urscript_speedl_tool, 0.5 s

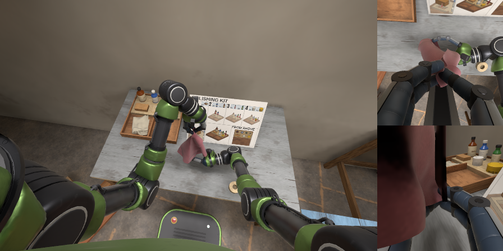R 10 870 375, -86 17 48, 48 0 88, 0, tips 0 -4 146, 12 5 147, -12 6 148. L 23 627 365, 1 100 3, 98 -1 -19, 0, tips 0 6 145, 12 -3 147, -12 -4 147. Base. Camera 977, 0 85 52, 100 0 0

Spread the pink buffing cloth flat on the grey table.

speedl(in_tool([0.000, 0.000, 0.000, 0.00, 0.00, 0.00]), a=5) # right
rq_move(255) # right
set_thumb([0.000, 0.019, -0.019]) # right
set_index([0.000, -0.017, -0.012]) # right
set_middle([0.000, -0.018, -0.013]) # right
speedl(in_tool([0.000, 0.000, 0.000, 0.00, 0.00, 0.00]), a=5) # left
rq_move(255) # left
set_thumb([0.000, 0.000, 0.000]) # left
set_index([0.000, 0.000, 0.000]) # left
set_middle([0.000, 0.000, 0.000]) # left
set_base([0.000, 0.000, 0.000])
